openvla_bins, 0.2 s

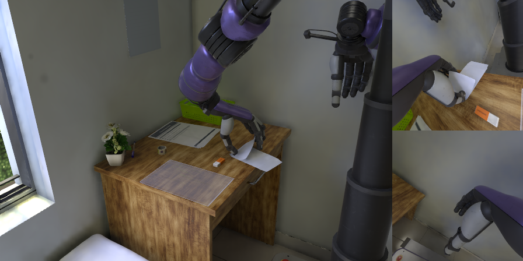R 557 -143 1330, 3 91 41, 52 -36 77, 118, tips 16 -21 214, 37 123 219, 7 123 219, -22 124 213, -48 128 191. L 190 76 1447, 14 90 41, -95 24 -19, 90, tips 29 -54 214, 37 -164 221, 7 -177 219, -22 -177 213, -48 -173 184. Camera 1445, -2 -91 -41

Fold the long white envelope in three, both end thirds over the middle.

128 128 128 128 128 128 179 128 128 128 128 128 128 128 128 128 128 128 128 128 128 128 128 128 128 128 128 128 146 127 121 128 128 125 128 128 128 128 128 128 128 128 128 128
